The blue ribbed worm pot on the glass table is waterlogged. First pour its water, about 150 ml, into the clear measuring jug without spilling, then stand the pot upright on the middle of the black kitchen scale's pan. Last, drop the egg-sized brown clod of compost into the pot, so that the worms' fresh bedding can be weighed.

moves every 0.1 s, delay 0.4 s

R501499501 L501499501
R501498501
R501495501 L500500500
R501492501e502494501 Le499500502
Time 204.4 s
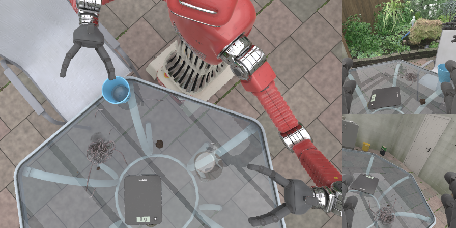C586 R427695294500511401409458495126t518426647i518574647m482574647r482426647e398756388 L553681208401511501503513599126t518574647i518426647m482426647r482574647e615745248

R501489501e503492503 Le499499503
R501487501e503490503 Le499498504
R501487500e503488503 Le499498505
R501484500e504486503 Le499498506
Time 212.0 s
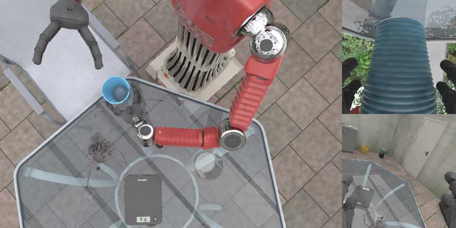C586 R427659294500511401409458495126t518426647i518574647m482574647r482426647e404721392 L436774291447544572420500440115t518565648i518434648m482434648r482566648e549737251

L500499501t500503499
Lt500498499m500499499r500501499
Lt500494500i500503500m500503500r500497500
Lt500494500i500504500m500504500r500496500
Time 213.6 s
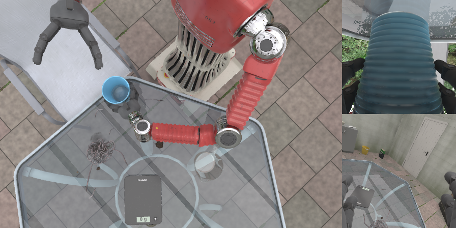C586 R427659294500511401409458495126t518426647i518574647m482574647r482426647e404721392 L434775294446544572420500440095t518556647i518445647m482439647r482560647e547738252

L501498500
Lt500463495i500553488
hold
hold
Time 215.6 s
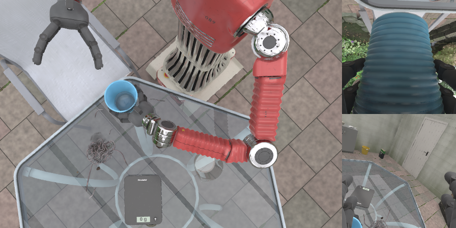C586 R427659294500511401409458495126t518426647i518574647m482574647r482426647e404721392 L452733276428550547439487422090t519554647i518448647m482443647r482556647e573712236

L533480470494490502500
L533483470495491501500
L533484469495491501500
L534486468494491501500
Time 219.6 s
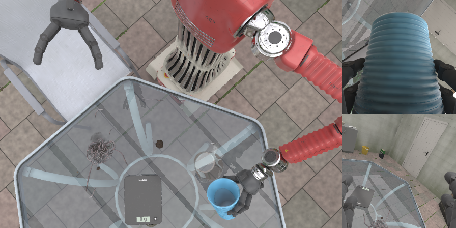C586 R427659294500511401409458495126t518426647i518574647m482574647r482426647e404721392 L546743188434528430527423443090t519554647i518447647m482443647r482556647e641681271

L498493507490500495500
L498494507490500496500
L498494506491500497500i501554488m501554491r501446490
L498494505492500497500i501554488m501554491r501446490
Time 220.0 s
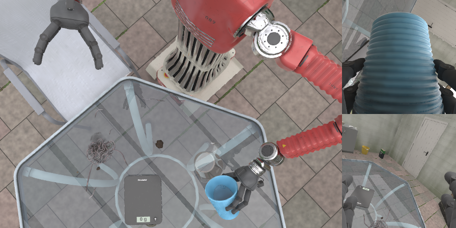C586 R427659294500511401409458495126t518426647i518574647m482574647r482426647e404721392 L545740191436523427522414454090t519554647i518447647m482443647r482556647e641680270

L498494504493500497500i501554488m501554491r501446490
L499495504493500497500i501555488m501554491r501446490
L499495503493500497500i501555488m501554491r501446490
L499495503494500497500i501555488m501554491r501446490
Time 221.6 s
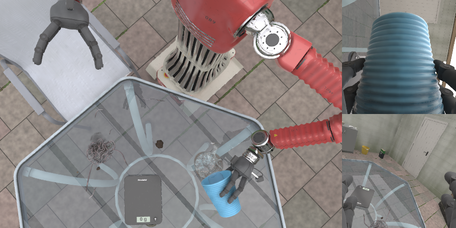C586 R427659294500511401409458495126t518426647i518574647m482574647r482426647e404720392 L542735198439501421501400498090t518554647i518447647m482443647r482556647e637681266

L497497510489500495500i501555488m501554491r501446490
L497497509490500496500i501555488m501554491r501446490
L497497507493500497500i501555488m501554491r501446490
L498497504495500498500i501555488m501554491r501446490
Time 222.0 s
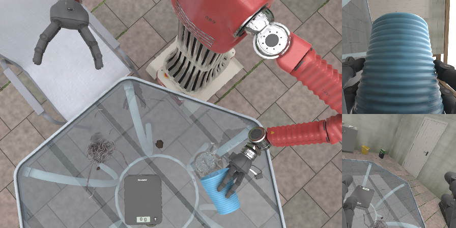C586 R427659294500511401409458495126t518426647i518574647m482574647r482426647e404720392 L540734200439494421494401512090t518554647i518447647m482443647r482556647e636682263

Li501555488m501554491r501446490
Li501555488m501554491r501446490
Li501555488m501554491r501446490
Li501555488m501554491r501446490
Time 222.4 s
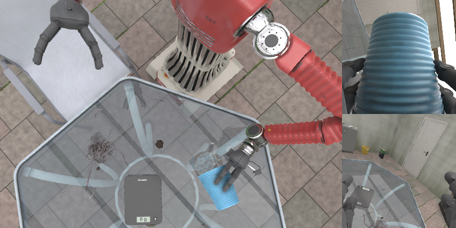C586 R427659294500511401409458495126t518426647i518574647m482574647r482426647e404720392 L539734203438488422489403523090t518554647i518447647m482443647r482556647e634683261

Li501555488m501554491r501446490
Li501555488m501554491r501446490
Li501555488m501554491r501446490
Li501555488m501554491r501446490
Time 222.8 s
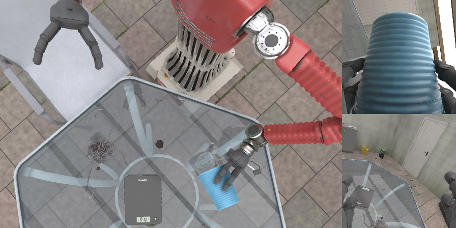C586 R427659294500511401409458495126t518426647i518574647m482574647r482426647e404720392 L539734203438488422489403523090t518554647i518447647m482443647r482556647e634683261

hold
hold
hold
L501498500501500500500
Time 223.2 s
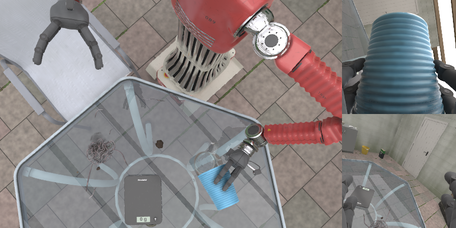C586 R427659294500511401409458495126t518426647i518574647m482574647r482426647e404720392 L539734203438488422489403523090t518554647i518447647m482443647r482556647e634683261

L501498499502500501500
L502498497505500503500
L504498493509500504500
L505497491513500506500
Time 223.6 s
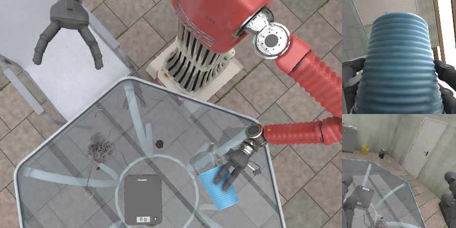C586 R427659294500511401409458495126t518426647i518574647m482574647r482426647e404720392 L539734203438489422489403522090t518554647i518447647m482443647r482556647e634683261

L506498490515500507500
L504496488515500508500
L502493487514499509500
L497489486514497509500
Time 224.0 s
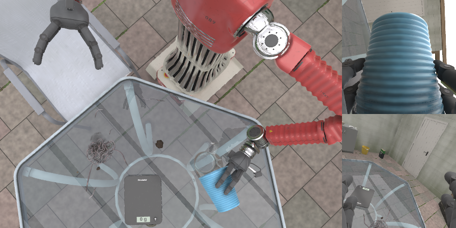C586 R427659294500511401409458495126t518426647i518574647m482574647r482426647e404720392 L540734200439495421495401509090t518554647i518447647m482443647r482556647e636682264

L491485485513496510500
L484483486512495511500
L477484487511493511500
L471487489510493512500
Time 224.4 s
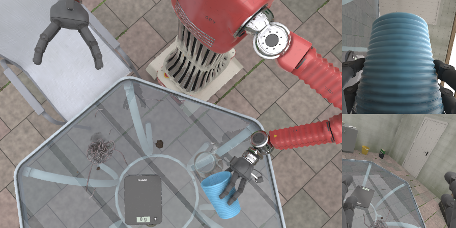C586 R427659294500511401409458495126t518426647i518574647m482574647r482426647e404721392 L541732194440505420509401487090t518554647i518447647m482443647r482556647e638680266

L467490491510493512500
L466495492511493512500
L465497494511493512500
L464500495511493512500
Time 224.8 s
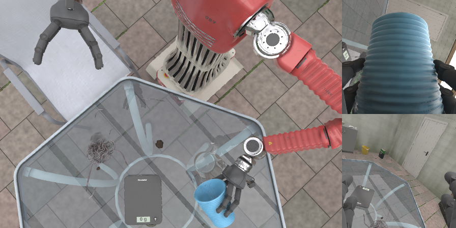C586 R427659294500511401409458495126t518426647i518574647m482574647r482426647e404720392 L531727188446509416529409471090t518554647i518447647m482443647r482556647e632683260

L464502495511493512500
L464503496511493512500
L465504496510493511500e462509480
L466505497510493512500e462506482
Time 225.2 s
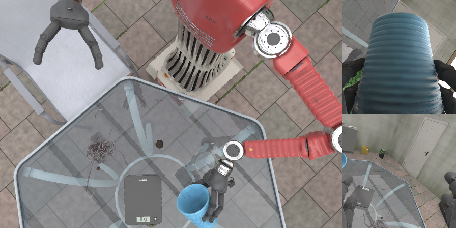C586 R427659294500511401409458495126t518426647i518574647m482574647r482426647e404720392 L516727184453515413548422461090t518554647i518447647m482443647r482556647e619688248

L466507497511493512500
L466510498511493512500
L467511498511493512500
L468513498511493512500
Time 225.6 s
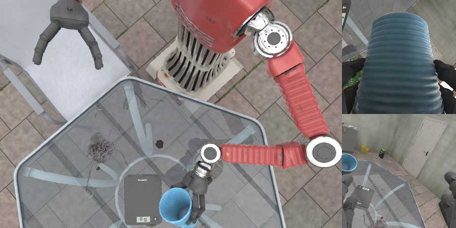C586 R427659294500511401409458495126t518426647i518574647m482574647r482426647e404720392 L499731181461523411568442455090t518554647i518447647m482443647r482556647e603693239

L469514498511494512500
L471516499511494512500
L472519499511493512500
L473523499510493511500
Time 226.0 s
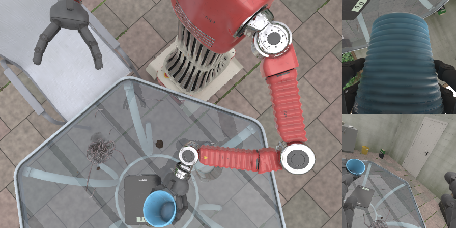C586 R427659294500511401409458495126t518426647i518574647m482574647r482426647e404720392 L485736179465530411580461455090t518554647i518448647m482443647r482556647e586697234

L475527499510494511500e470514502
L479531500509495510500e474514504
L483534500507496508500
L488534501504497505500
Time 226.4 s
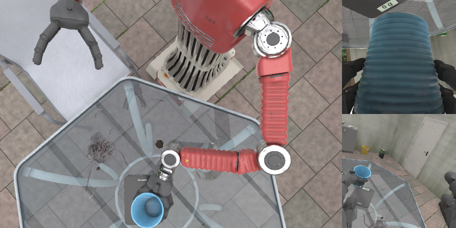C586 R427659294500511401409458495126t518426647i518574647m482574647r482426647e404720392 L471748178468539414591486460090t518554647i518448647m482444647r482556647e571704233

L493528501
L496522501
L499513501500500500500
L501506502
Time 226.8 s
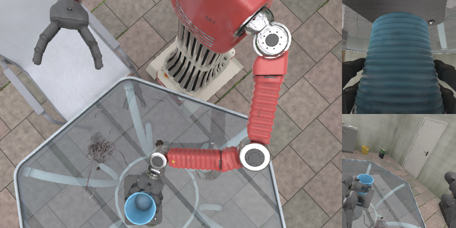C586 R427659294500511401409458495126t518426647i518574647m482574647r482426647e404720392 L464764177469544416594500465090t518554647i518448647m482444647r482556647e561711236

L501502501
hold
hold
hold
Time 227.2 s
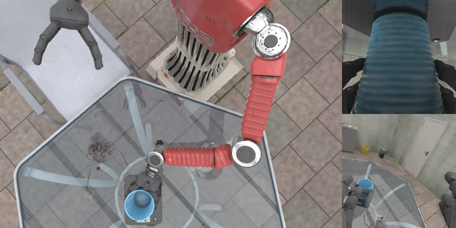C586 R427659294500511401409458495126t518426647i518574647m482574647r482426647e404720392 L463770177469544416594500465090t518554647i518448647m482444647r482556647e558716237

L501499501
L501500501
L501502502
L501497501
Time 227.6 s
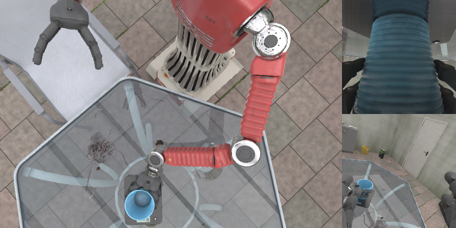C586 R427659294500511401409458495126t518426647i518574647m482574647r482426647e404720392 L463771177469544416594500465090t518554647i518448647m482444647r482556647e558716237

hold
hold
hold
hold
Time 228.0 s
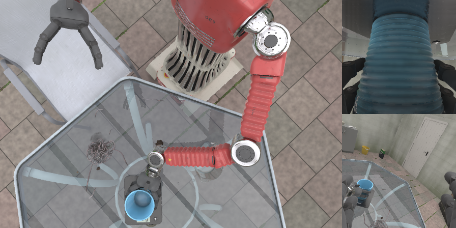C586 R427659294500511401409458495126t518426647i518574647m482574647r482426647e404721392 L463771177469544416594500465090t518554647i518448647m482444647r482556647e558716238

hold
L500498501t500468497i501547492m501546495r501453494
Lt500487501i500521500m500520501r500480501
Lt500501500i500500501m500500501r500500501
